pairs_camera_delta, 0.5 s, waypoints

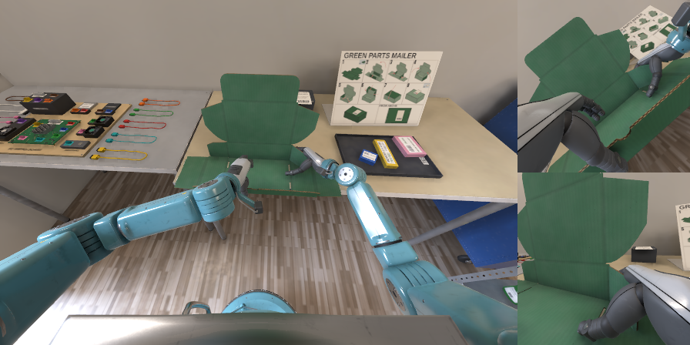R 117 -32 660, -74 29 61, 2 -89 45, 68, tips 24 7 125, 21 91 125, 4 89 125. L -36 23 558, 13 34 93, -12 94 -33, 83, tips 15 0 125, 21 -98 125, 4 -97 125. Base. Head 0 52. Camera 1317, 0 -62 -79

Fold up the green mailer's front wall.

R: position x=-1 y=+7 z=+5 rotation rx=+0.4 ry=+0.6 rz=-0.7 grip=-2 thumb thumb_x=-9 thumb_y=-1 thumb_z=+0 index index_x=+1 index_y=-4 index_z=+1 middle middle_x=+0 middle_y=+0 middle_z=+0 | L: position x=-86 y=+8 z=+15 rotation rx=+2.8 ry=+0.0 rz=-5.3 grip=+6 thumb thumb_x=-1 thumb_y=+6 thumb_z=-1 index index_x=+0 index_y=-1 index_z=+0 middle middle_x=+0 middle_y=-1 middle_z=+0 | base forward=+0 left=+0 turn_left=+0.0
